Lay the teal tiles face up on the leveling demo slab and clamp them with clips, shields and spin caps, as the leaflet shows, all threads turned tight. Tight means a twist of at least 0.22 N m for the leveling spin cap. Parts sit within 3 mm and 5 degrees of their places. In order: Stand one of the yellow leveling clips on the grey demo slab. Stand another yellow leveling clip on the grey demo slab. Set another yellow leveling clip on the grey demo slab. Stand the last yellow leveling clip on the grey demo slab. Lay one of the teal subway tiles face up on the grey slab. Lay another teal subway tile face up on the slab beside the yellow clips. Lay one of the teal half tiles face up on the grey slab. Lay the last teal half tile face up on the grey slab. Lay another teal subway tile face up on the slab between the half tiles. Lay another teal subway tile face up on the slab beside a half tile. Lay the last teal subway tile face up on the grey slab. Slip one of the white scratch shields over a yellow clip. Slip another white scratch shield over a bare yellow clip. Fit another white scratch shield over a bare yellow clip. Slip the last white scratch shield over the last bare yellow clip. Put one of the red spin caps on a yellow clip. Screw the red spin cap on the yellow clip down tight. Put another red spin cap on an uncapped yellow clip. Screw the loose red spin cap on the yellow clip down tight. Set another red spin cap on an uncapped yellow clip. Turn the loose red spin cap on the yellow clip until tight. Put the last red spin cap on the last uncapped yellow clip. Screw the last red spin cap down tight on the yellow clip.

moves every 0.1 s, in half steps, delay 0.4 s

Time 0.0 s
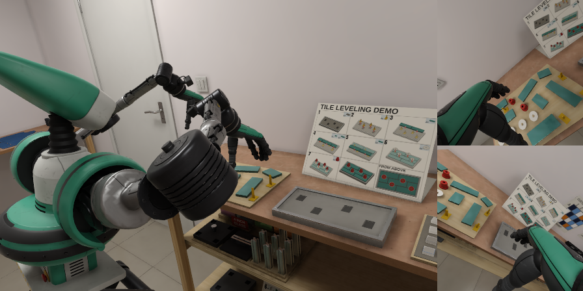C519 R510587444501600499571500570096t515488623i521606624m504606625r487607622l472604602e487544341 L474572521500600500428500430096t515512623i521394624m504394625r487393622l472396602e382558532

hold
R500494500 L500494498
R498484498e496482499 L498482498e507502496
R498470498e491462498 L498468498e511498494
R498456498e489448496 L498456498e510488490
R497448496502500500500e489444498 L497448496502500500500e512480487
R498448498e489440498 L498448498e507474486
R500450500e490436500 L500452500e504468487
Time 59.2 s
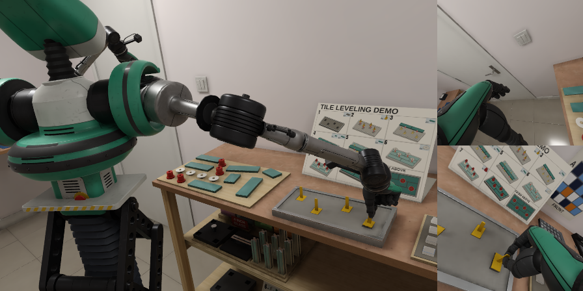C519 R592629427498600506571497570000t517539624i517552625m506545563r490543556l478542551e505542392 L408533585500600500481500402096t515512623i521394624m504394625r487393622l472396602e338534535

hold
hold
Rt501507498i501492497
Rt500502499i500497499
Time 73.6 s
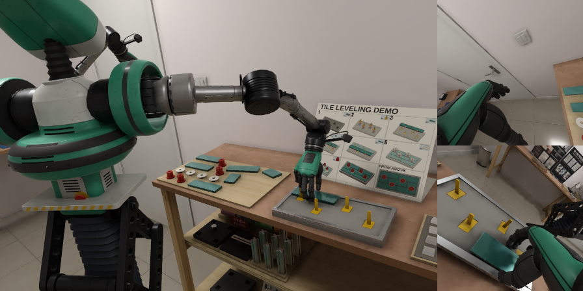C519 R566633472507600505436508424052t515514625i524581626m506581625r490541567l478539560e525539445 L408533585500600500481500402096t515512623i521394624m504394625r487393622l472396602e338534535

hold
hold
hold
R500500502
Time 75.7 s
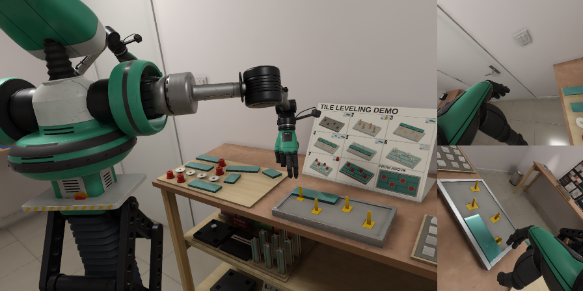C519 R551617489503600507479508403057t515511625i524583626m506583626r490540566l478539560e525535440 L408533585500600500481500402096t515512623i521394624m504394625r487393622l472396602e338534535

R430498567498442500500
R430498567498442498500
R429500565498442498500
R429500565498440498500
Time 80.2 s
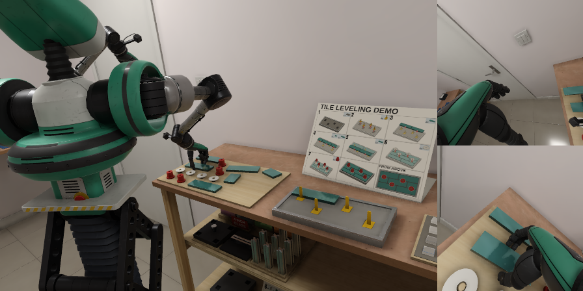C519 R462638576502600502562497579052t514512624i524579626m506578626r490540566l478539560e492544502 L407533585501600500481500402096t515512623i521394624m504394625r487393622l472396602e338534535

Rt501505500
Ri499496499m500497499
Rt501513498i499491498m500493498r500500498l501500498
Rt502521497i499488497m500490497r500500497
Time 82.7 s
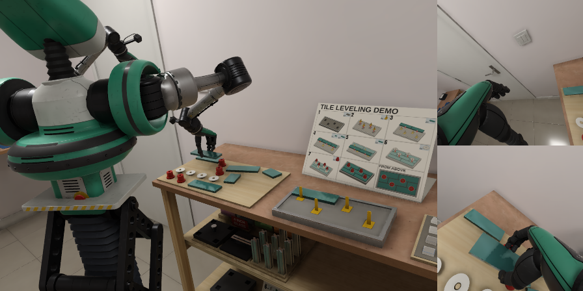C519 R476619562500600503562497578043t514514624i524572625m507572624r490542556l478542551e509531487 L408533585501600500481500402096t515512623i521394624m504394625r487393622l472396602e338534535

R585498414e526524356
R585496414504500501500
R584498410506502499500
R580498409507502496500t503522497i498488498m499492498r500501500
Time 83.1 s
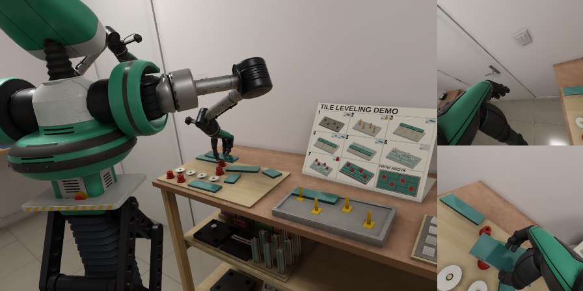C519 R494618545497600505563498578043t514514624i524572625m507572624r490542556l478542551e522532464 L407533585501600500481500402096t515512623i521394624m504394625r487393622l472396602e338534535

R578498409507502496500
R578498409507502496500e461500375
R578500409509502496500e452498383
R578500409509500496500e444500393
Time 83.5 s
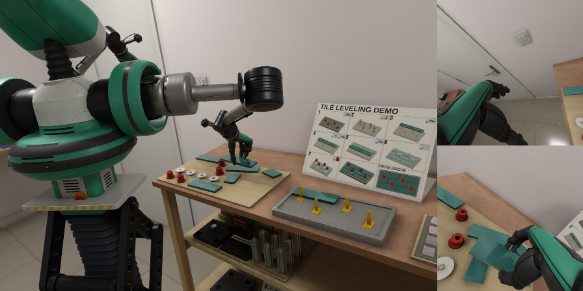C519 R510618527497600508563496577043t514514624i524572625m507572624r490542556l478542551e525535434 L408533585500600500481500402096t515512623i521394624m504394625r487393622l472396602e338534535

R580500409507500496500e443494407
R580498411507502496500e452478432
R583500414e464466454
R586502418502502500500e479456476
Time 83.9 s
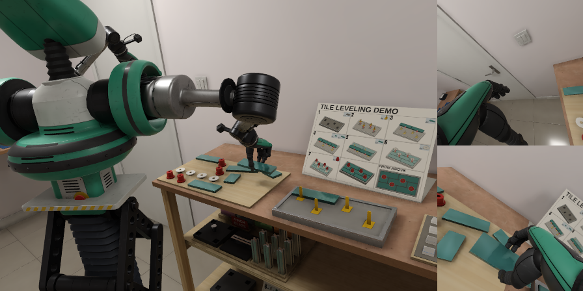C519 R526618508500599514564489576043t515515625i524572626m506573625r490543556l478542551e517536409 L408533585501600500481500402096t515512623i521394624m504394625r487393622l472396602e338534535

R590502421e493446497
R591500427498502500500
R594504428495502503500
R596504432493502504500
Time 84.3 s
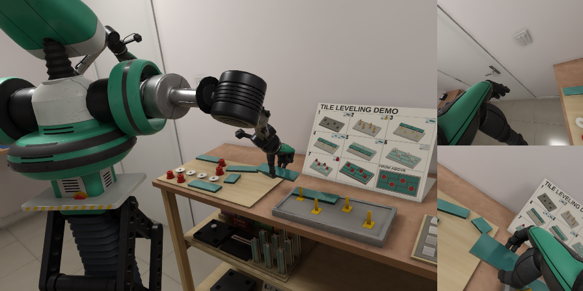C519 R543618490502598518564485575043t515515625i524572626m506572625r490543556l478542551e507532394 L407533585501600500481500402096t515512623i521394624m504394625r487393622l472396602e338533535

R597504434493502504500
R597504436491502504500
R597506434489500504500e535490575
R599506433488500502500e531512563
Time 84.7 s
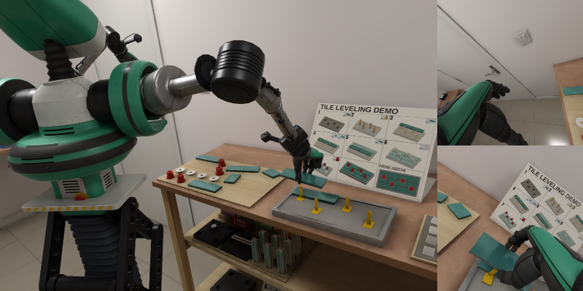C519 R561619474501599516565487575043t515515625i524572626m506572625r490543556l478542551e508519397 L408533585500600500481500402096t515512623i521394624m504394625r487393622l472396602e338534535

R597506434490502502500e529530555
R580518443492502500500e528546547
R561532457494502499500
R534544477495500497500t501521496
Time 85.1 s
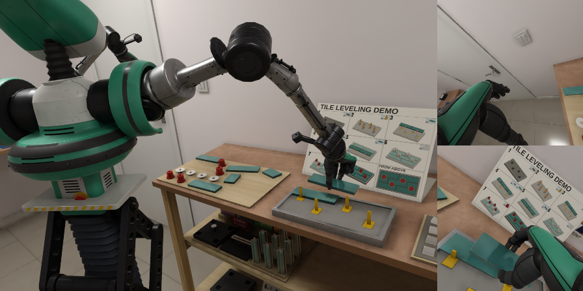C519 R581620461498600510565494576043t515515625i524572626m506572625r490543556l478542551e516511414 L408533585500600500481500402096t515512623i521394624m504394625r487393622l472396602e338534535

R515542491495500495500
R502528498
hold
hold
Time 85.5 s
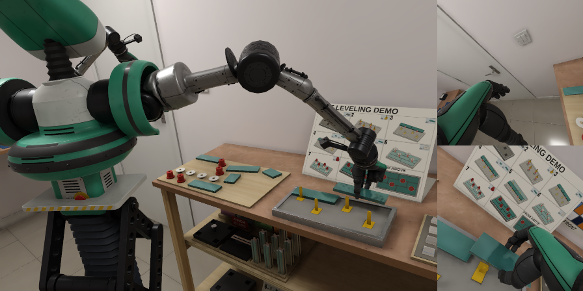C519 R596624450497600505566499575043t515515625i524572626m506572625r490543556l478542551e522520423 L408533585500600500481500402096t515512623i521394624m504394625r487393622l472396602e338534535

hold
R495500497504500499500
R491502496506498499500
R491502496
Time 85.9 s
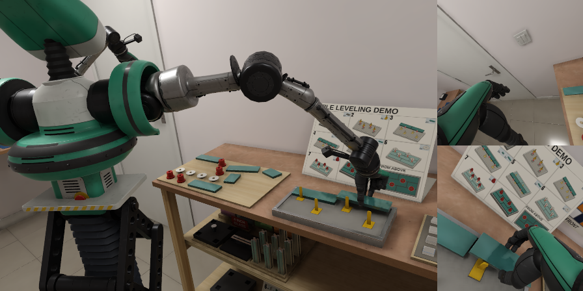C519 R597629450499600503565499576043t514515625i524572626m506573625r490543556l478542551e523526425 L408533585500600500481500402096t515512623i521394624m504394625r487393622l472396602e338534535

R495502497
R498508498500500502500
R500514500
R502514500
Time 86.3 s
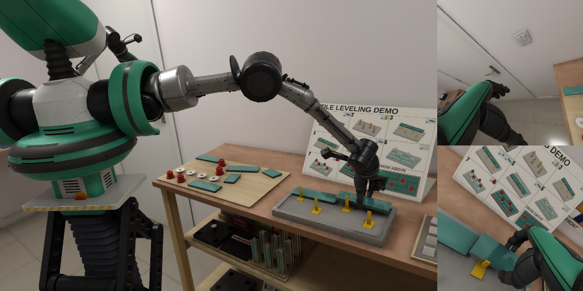C519 R596630449499600505565496576043t514515625i524572626m506573625r490543556l478542551e523526424 L408533585500600500481500402096t515512623i521394624m504394625r487393622l472396602e338534535

R504508497
hold
R500500500t501516497i499490498m500494498
Rt500505500i500497500m500498500
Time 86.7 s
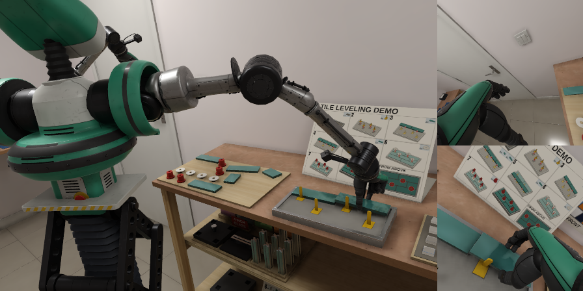C519 R596632449498600506565497576043t514515625i524572626m506573625r490543556l478542551e523528425 L408533585500600500481500402096t515512623i521394624m504394625r487393622l472396602e338534535

Rt500499500i500501500m500501500
R500498500t500499500i500502500
Rt500499500i500502500m500502500
Rt500498500i500503500m500503500
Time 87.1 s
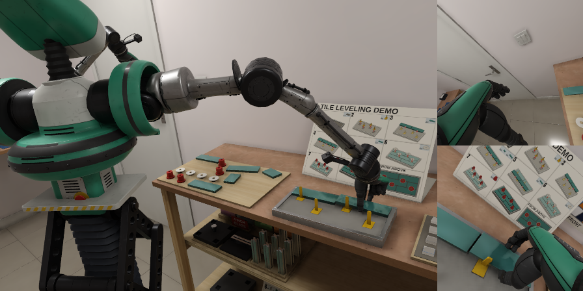C519 R597633449498600506565497576043t514514624i524572626m506573625r490543556l478542551e523529425 L408533585500600500481500402096t515512623i521394624m504394625r487393622l472396602e338534535

Rt500495500i500507500m500507500r500499501l500499501
Rt501497500i500508499r500500503
Rt501500500i500505499r500499504l501498505
Rt501503500l501499503
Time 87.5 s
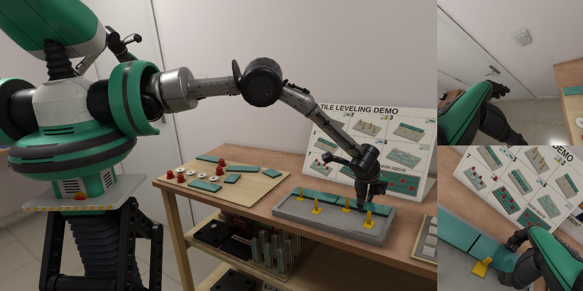C519 R597633449498600506565497576047t514512625i524574626m506574625r490543556l478542551e523529426 L408533585500600500481500402096t515512623i521394624m504394625r487393622l472396602e338534535

Rm500501500r500497504l501499506
Rr500498504
Rl500499504
Rr500500502l500500502
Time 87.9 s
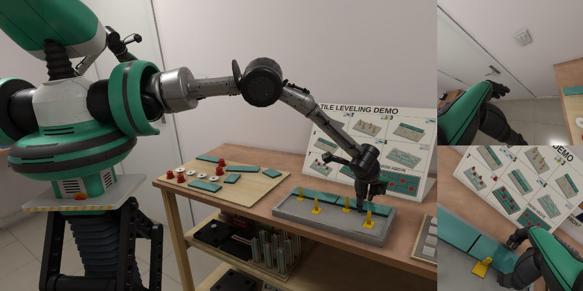C519 R597633449498600506565497576057t515509625i524581625m506580625r490542559l478540554e523529426 L408533585500600500481500402096t515512623i521394624m504394625r487393622l472396602e338534535

Rr500500502
R500494500r500500502
R500470500
R498444500t500497500i500503500m500503500
R491426504500506500500t500492500i500509500m500509500
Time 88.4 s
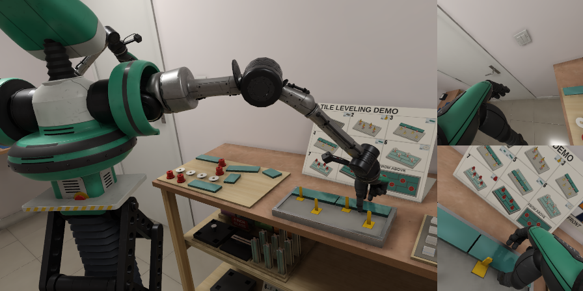C519 R597633449498600506565497576055t515512625i524581625m506581625r490540564l478539559e523529426 L408533585500600500481500402096t515512623i521394624m504394625r487393622l472396602e338534535

R478428513500514498500t500487500i500514500m500514500
R457450529502530498500
R437476543502544498500m500506500
R431492544502546498500
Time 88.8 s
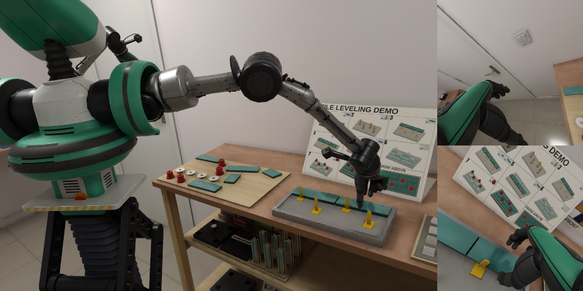C519 R597627449498600506565497576055t515511625i524582625m506582625r490540566l478539559e523524424 L408533585500600500481500402096t515512623i521394624m504394625r487393622l472396602e338534535

R438496539500538500500e463526405
R446498537500534500500e471540426
R450498545500538500500e483542455
R447498562500548500500
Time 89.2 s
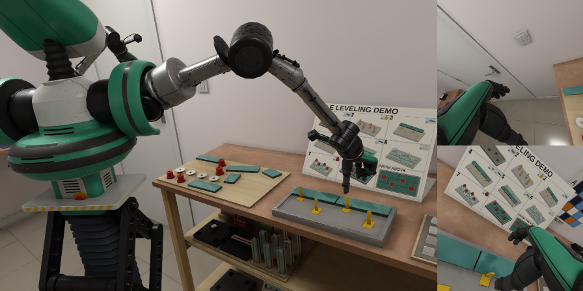C519 R589617454502600506578495562081t515499625i524595625m506595625r490540566l478539559e517510417 L407533585500600500481500402096t515512623i521394624m504394625r487393622l472396602e338534535

R443498583498556502500
R446496598499558504500
R452498606499558504500
R456500607499560506500
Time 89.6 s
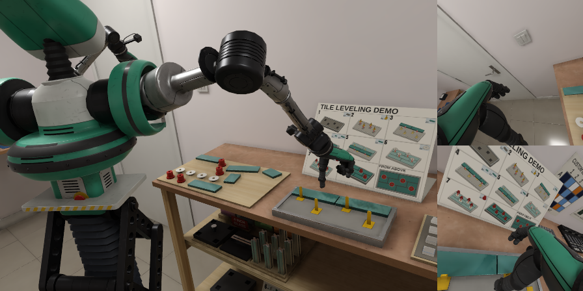C519 R577617462504600506592494538082t515498625i524595625m506595625r490540566l478539559e510516401 L408533585500600500481500402096t515512623i521394624m504394625r487393622l472396602e338534535

R456502609497560507500
R454502609497560507500
R451504610497560505500
R448504608497560505500
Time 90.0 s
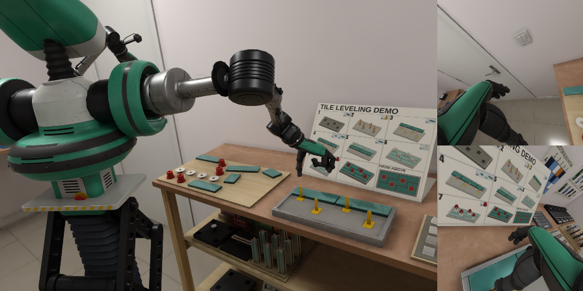C519 R567617481504600505600496499082t515498625i524595625m506595625r490540566l478539559e517525409 L407533585500600500481500402096t515512623i521394624m504394625r487393622l472396602e338534535

R444504607496560503500e493534650
R443504603494560501500e476526656
R445506601494558501500
R446522588496552501500
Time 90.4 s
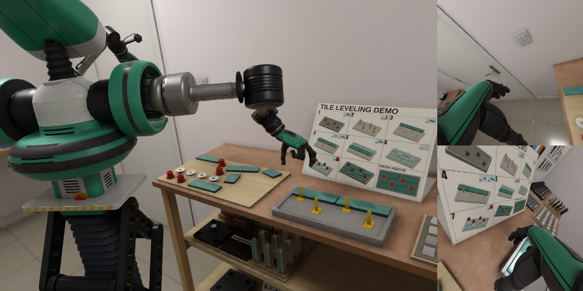C519 R558617502503600503591499458082t515498625i524596625m506595625r490540566l478539559e525535434 L408533585500600500481500402096t515512623i521394624m504394625r487393622l472396602e338534535

R457534570498540500500
R475542540498524500500
R491540514
R498524500
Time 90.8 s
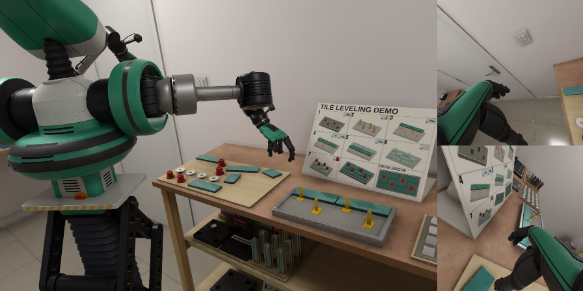C519 R547617524502600499565498424082t515498625i524596625m506595625r490540566l478539559e521541465 L408533585500600500481500402096t515512623i521394624m504394625r487393622l472396602e338533535

hold
hold
hold
R498520498
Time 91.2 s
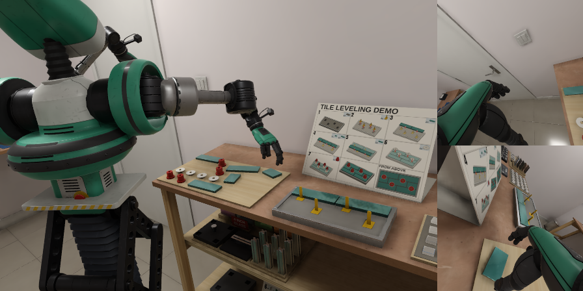C519 R541625534502600497549497413082t515498625i524596625m506595625r490540566l478539559e512548480 L407533586500600500481500402096t515512623i521394624m504394625r487393622l472396602e338534535

R497538496
R497546495
R497540496
R498536498
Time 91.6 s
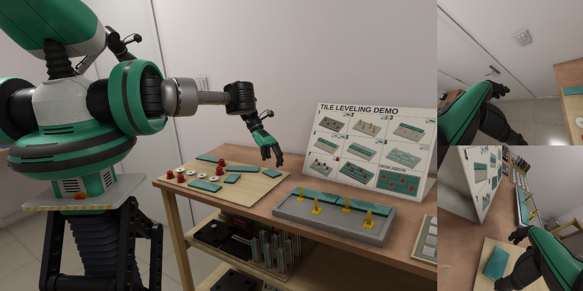C519 R541626533502600497549497413082t515498625i524596625m506595625r490540566l478539559e512548480 L408533585500600500481500402096t515512623i521394624m504394625r487393622l472396602e338534535

R498530500
R500518500
hold
R500502498
